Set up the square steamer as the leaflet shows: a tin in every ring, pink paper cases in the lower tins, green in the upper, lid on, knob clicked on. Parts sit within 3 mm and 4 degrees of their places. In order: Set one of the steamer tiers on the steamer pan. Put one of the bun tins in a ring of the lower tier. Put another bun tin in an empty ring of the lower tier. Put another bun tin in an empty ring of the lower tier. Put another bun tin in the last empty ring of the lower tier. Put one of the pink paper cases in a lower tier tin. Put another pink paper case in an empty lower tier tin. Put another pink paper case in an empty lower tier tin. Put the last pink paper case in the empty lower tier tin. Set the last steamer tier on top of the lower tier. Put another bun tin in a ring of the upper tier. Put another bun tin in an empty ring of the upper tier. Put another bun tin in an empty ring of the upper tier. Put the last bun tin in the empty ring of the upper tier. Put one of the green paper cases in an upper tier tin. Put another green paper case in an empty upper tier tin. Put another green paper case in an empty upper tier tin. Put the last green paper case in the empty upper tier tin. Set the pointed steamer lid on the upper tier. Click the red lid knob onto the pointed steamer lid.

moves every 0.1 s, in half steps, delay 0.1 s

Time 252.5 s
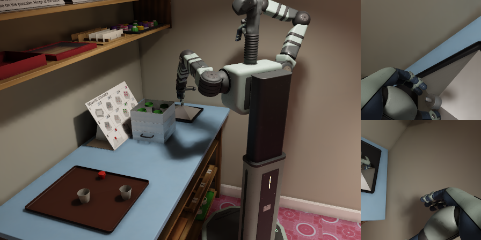C525 R591584713500600499455500589081t513490603i518589604m503590605r489590602e661552671 L500693740500600500510500401039t513486605i520435605m506435605r491466556e510598662

L501504498
hold
hold
Lt500497500i500501500m500501500
Lt500494500i500504500m500505500
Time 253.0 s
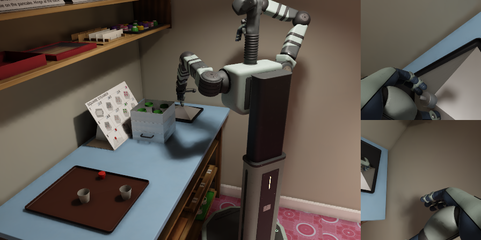C525 R591584713500600500455500589081t513490603i518589604m503590605r489590602e661552671 L501694740500600500510500401039t513486605i520435605m506435605r491466556e510599662

Lt500494500
Lt500495500i500504500m500505500
Lt500495500i500504500m500505500
Lt500495500i500504500m500505500
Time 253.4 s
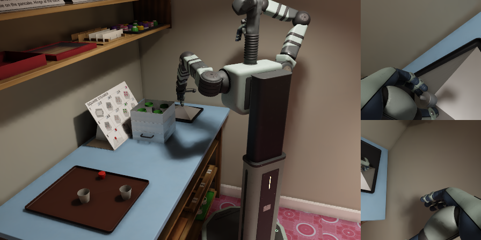C525 R591584713500600499455500589081t513490603i518589604m503590605r489590602e661552671 L501694740500600500510500401027t513480605i520440605m506441605r491466556e510599662

Lt500495500i500504500m500505500
Lt500496500i500504500m500505500
Lt500495500i500504500m500499500
Lt500498499i500499500m500501499
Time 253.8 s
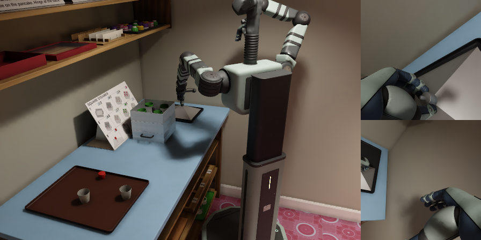C525 R591584713500600499455500589081t513490603i518589604m503590605r489590602e661552671 L501694740500600500510500401019t513475605i520444605m506444605r491466556e510599662

Lt500494498i500501500m500503499r500500499
Lt500492497i500503499m499506498r500500497
hold
Li499504499
L499494498m500504499r500500498
L499490496r500500498
L499486498r500500498
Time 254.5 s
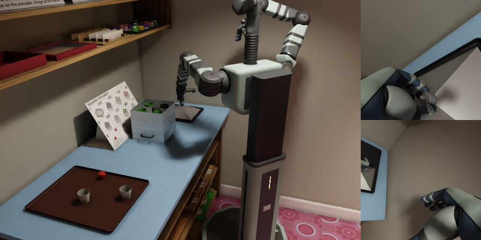C525 R591584713500600499455500589081t513490603i518589604m503590605r489590602e661552671 L500694740500600500510500401017t513474604i519444605m505445605r491466552e510598662

L501484498t501491498i500504499m500505498r500500498
L501480498t501490498i500505499r500500498
L501470496t501489497m500506498r500499498
L499460496r500499498
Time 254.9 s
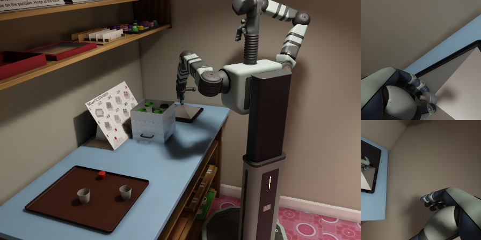C525 R591584713500600499455500589081t513490603i518589604m503590605r489590602e661552671 L501691740500600500510500401017t513474604i520444605m505445605r491466550e510595661

L494452492r500499498
L487446486
L476440476
L464434467
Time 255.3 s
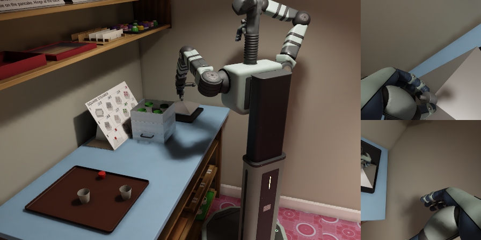C525 R591584713500600499455500589081t513490603i518589604m503590605r489590602e661552671 L499681738500600500510500401016t513474604i520444605m505445605r491465547e509586658

L457430463
L455428460
L453426459
L455428460
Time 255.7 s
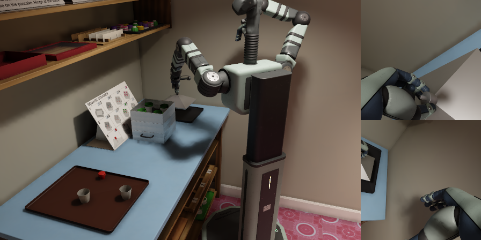C525 R591584713500600499455500589081t513490603i518589604m503590605r489590602e661552671 L490667731500600500510500401016t513474604i520444605m505445605r491465547e504574650

L457430461
L459434461
L464440467
L471448471
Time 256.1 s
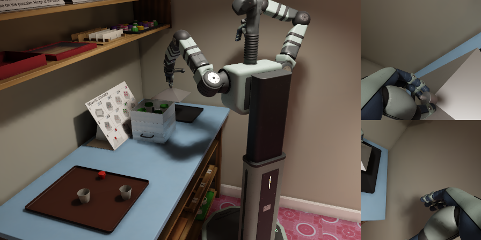C525 R591584713500600499455500589081t513490603i518589604m503590605r489590602e661552671 L481653723500600500510500401016t513474604i520444605m505446605r491465547e501565641

L476456476
L479462479t500490497i499506498r500499499
L484470483
L489478488
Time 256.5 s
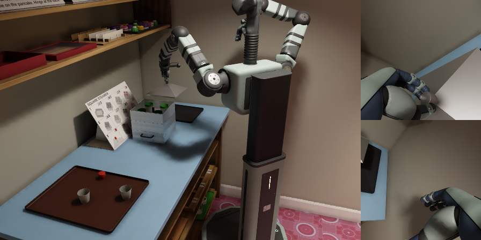C525 R591584713500600499455500589081t513490603i518589604m503590605r489590602e661552671 L476645719500600500510500401016t513474604i520444605m505446605r491464547e500561635

L494486492
hold
hold
hold
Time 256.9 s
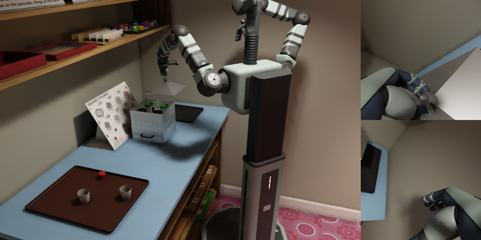C525 R591584713500600500455500589081t513490603i518589604m503590605r489590602e661552671 L475643718500600500510500401016t513474604i520445605m505446605r491464546e500560635

hold
hold
L502498499
hold
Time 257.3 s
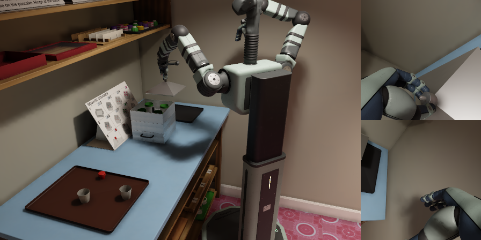C525 R591584713500600499455500589081t513490603i518589604m503590605r489590602e661552671 L475643718500600500510500401016t513474604i520445605m505446605r491464546e500561635

hold
hold
L495496482
L488496463
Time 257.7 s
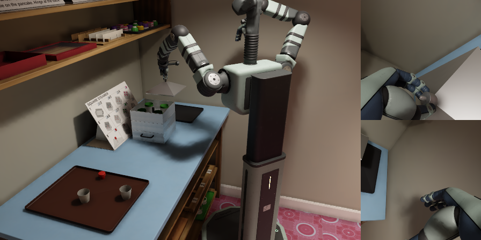C525 R591584713500600500455500589081t513490603i518589604m503590605r489590602e661552671 L475643718500600500510500401016t513474604i520445605m505446605r491464546e500561635

L479498442502498501500
L473498428502496501500
L466498415
L463498410500496500500
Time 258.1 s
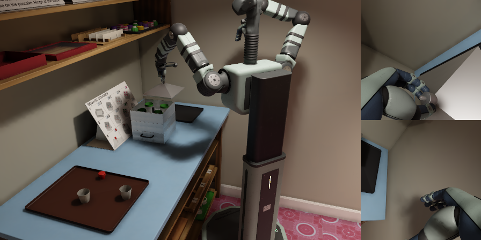C525 R591584713500600499455500589081t513490603i518589604m503590605r489590602e661552671 L470643706500600501512501401016t513474604i520445605m505446605r491464546e497556625

L464498408500496500500
L464498408500496500500
L465500411500496500500
L465500413500496500500
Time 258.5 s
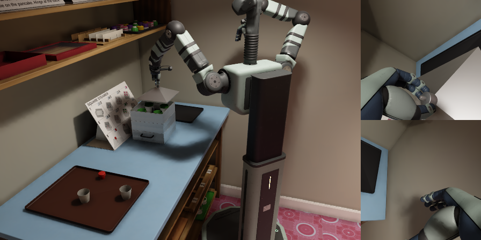C525 R591584713500600499455500589081t513490603i518589604m503590605r489590602e661552671 L463643687500600501515502401016t513474604i520445605m505446605r491464546e494552612

L468498416500496500500
L472500423
L477504437500498500500
L481508449
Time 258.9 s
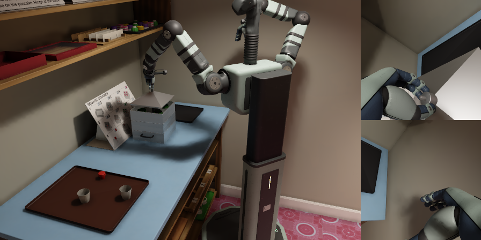C525 R591584713500600500455500589081t513490603i518589604m503590605r489590602e661552671 L456644670500600502517502401016t513474604i520445605m505446605r491464546e492552601

L486510461
L491508473
L498504487
hold
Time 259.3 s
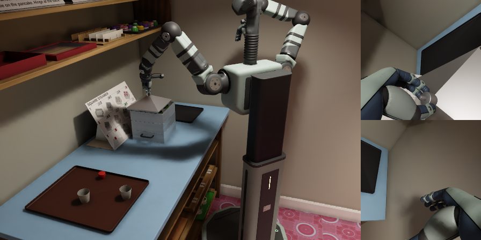C525 R591584713500600500455500589081t513490603i518589604m503590605r489590602e661552671 L453646663500600502517502402016t513474604i520445605m505446605r491464546e490552597

hold
L502496499
L502496499
L511498505499498502500
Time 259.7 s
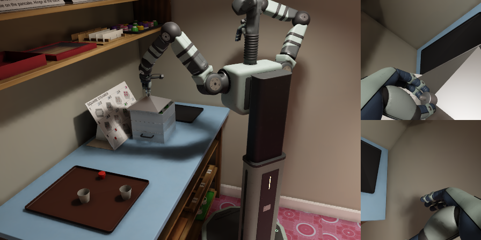C525 R591584713500600500455500589081t513490603i518589604m503590605r489590602e661552671 L453647663500600502517502402016t513474604i520445605m505446605r491464546e490552597

L521498512497498503500t502490497i498506498
L527498516495498503500
L525498514496498501500
L517498507
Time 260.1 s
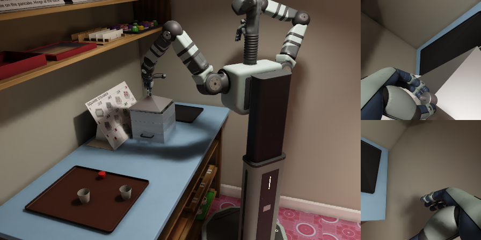C525 R591584713500600500455500589081t513490603i518589604m503590605r489590602e661552671 L457647666498600499519500402016t513474604i519445605m505446605r491464546e493551601

hold
hold
hold
L502498499500502500500t499489497i500505499
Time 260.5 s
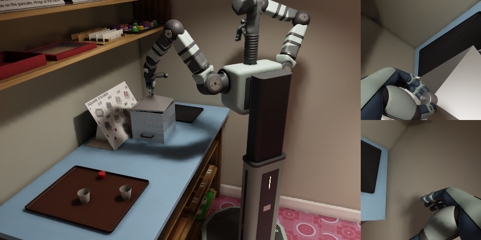C525 R591584713500600500455500589081t513490603i518589604m503590605r489590602e661552671 L458647666498600499519499402016t514474605i519445605m505446605r491464546e494550601

L502498499499506502500
L502496499499508502500
L502496499499508502500
L503498497499508502500
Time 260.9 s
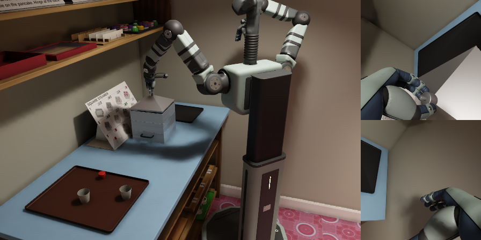C525 R591584713500600500455500589081t513490603i518589604m503590605r489590602e661552671 L458647667498600499515499401016t513474605i519445605m505446605r491464546e493551601

L503498497499506502500
hold
hold
hold
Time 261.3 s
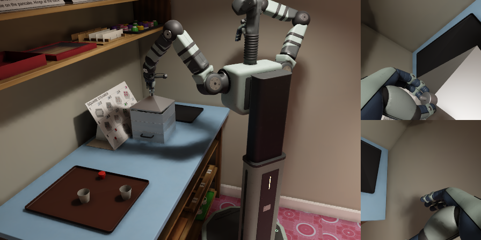C525 R591584713500600500455500589081t513490603i518589604m503590605r489590602e661552671 L458647666497600498512499401016t513474605i519445605m505446605r491464546e493551602

L501496498502498499500
L501496496504494499500
L503496497504492499500
L503498497502494499500
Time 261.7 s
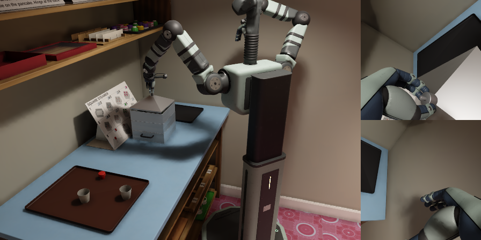C525 R591584713500600500455500589081t513490603i518589604m503590605r489590602e661552671 L458647666497600500514500401016t513474605i519445605m505446605r491464546e493551601

L502498499
hold
hold
L502496499
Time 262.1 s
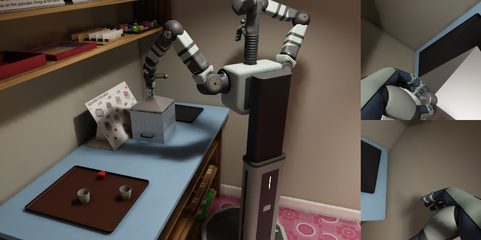C525 R591584713500600500455500589081t513490603i518589604m503590605r489590602e661552671 L458647666498600501516501401016t513474605i519445605m505446605r491464546e493551600

hold
L504494499
hold
hold
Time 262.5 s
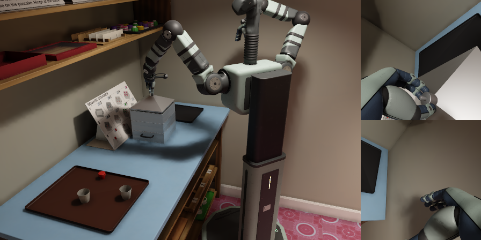C525 R591584713500600500455500589081t513490603i518589604m503590605r489590602e661552671 L458647666498600501516501401016t513474605i519445605m505446605r491464546e493551600

hold
L501502498501498498500
L501506498
L501508498501500498500
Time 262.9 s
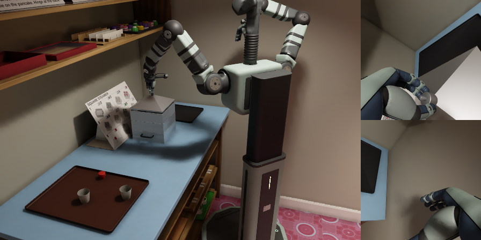C525 R591584713500600500455500589081t513490603i518589604m503590605r489590602e661552671 L458647666498600501516501401016t513474605i519445605m505446605r491464546e493551601

L502508499
L502510499
L502508499
L502504499
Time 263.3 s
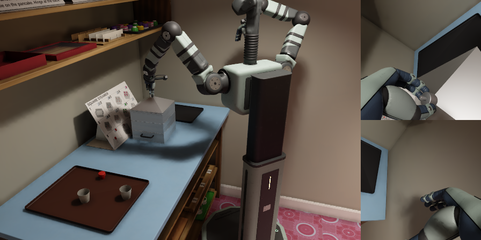C525 R591584713500600500455500589081t513490603i518589604m503590605r489590602e661552671 L458650666499600501517501401016t513474605i519445605m505446605r491464546e491552601

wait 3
Lt500495499i500503499m500503499
L503500497t500499500i500500501m500500501
Lt500501500i500499500m500499500
hold
Lt500501499i500499499m500499499
Lt500501500i500499500m500499500
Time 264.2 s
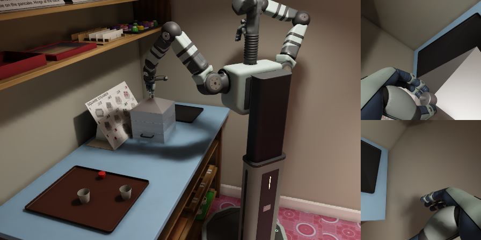C525 R591584713500600500455500589081t513490603i518589604m503590605r489590602e661552671 L458650666499600501517501401020t513476604i520443605m505444605r491464546e491553601

Lt500502500i500498500m500498500
Lt500501500
L501486498t500504500i500496500m500496500
L501464498500498500500t500508500i500493500m500494500r500501504
L493458481500490500500t500511500i500490500m500491500r500502506e531478492
L482472455500478500500r500502506e537476500
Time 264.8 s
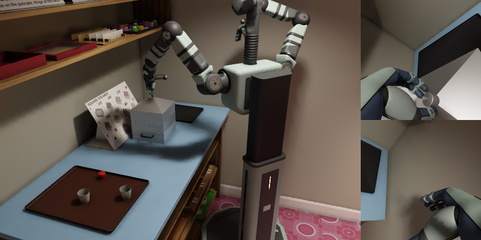C525 R591584713500600500455500589081t513490603i518589604m503590605r489590602e661552671 L458647666499600501517501401029t512480604i520438605m505440606r491464547e492551600

L472494432500468500500i500496500r500501505e534480512
L465510421500464500500i501500500e524488524
L462522416500462500500i500501500r500500502e517496536
L462524416500460500500e509504542
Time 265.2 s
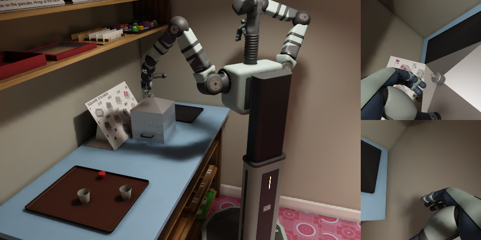C525 R591584713500600500455500589081t513490603i518589604m503590605r489590602e661552671 L452646652499600501540501408044t512488604i520431605m505433606r491466555e500547604

L460524414500460500500e499512546
L462524414500462500500e487518544
L462526416500462500500e477520522
L462530416500460500500e470518497
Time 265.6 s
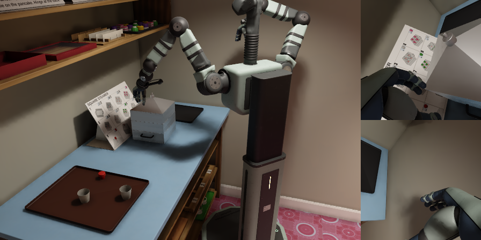C525 R591584713500600499455500589081t513490603i518589604m503590605r489590602e661552671 L443651634499600500564501423044t512489604i520432605m505433606r491466555e498550611

L464534417500460500500
L464536417500462500500
L463538419500462500500
L465538421500462500500
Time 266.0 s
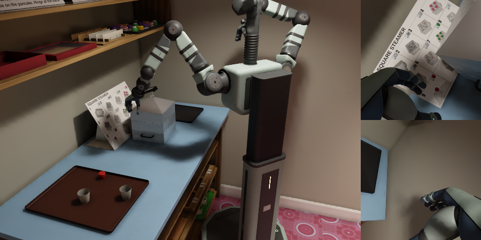C525 R591584713500600500455500589081t513490603i518589604m503590605r489590602e661552671 L436658619500600500581501442044t512489604i520432605m505433606r491466555e492553608

L465538421500462500500
L465538421500462500500
L463538419500460500500
L465538419500460500500
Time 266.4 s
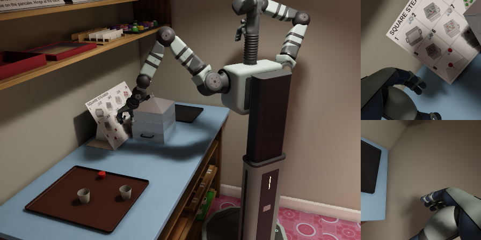C525 R591584713500600500455500589081t513490603i518589604m503590605r489590602e661552671 L428666603500600501594500466044t512489604i520432605m505433606r491466555e484559604

L465538419499462502500
L465538419499462502500
L465536421500462500500
L465536421500462500500
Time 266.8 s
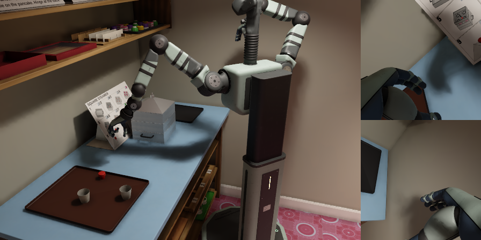C525 R591584713500600500455500589081t513490603i518589604m503590605r489590602e661552671 L420676583500600501600500498044t512489604i520432605m505433606r491466555e474569598

L465538421500460500500
L465538421499460502500
L465538421499462502500
L465536419498462499500
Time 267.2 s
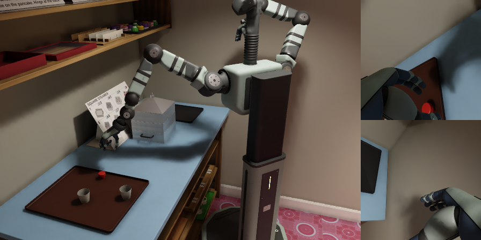C525 R591584713500600500455500589081t513490603i518589604m503590605r489590602e661552671 L413683569500600501597500523044t512489604i520432605m505433606r491466555e469576593

L469534427500464500500
L475528441499468502500
L484526460499478502500
L492524479
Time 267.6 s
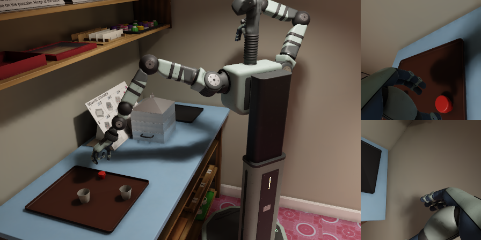C525 R591584713500600500455500589081t513490603i518589604m503590605r489590602e661552671 L405691553500600500587500549044t512489604i520432605m505433606r491466555e465588585

L498518491500498500500
L501508496
hold
hold
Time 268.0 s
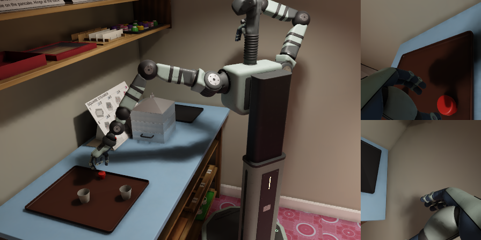C525 R591584713500600500455500589081t513490603i518589604m503590605r489590602e661552671 L404695551500600500586499551044t512489604i520432605m505433606r491466555e464591584

hold
L503506503
L503514505
L503526505
L502532507
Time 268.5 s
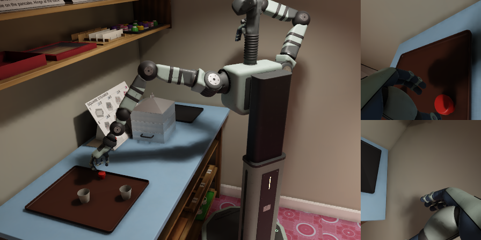C525 R591584713500600500455500589081t513490603i518589604m503590605r489590602e661552671 L405696552500600500586500551044t512489604i520432605m505433606r491466555e464592584

L503536503
L504534501t500498500i500502500m500502500
L502524499t500495500i500505500m500505500
L502514501i500508500m500505500
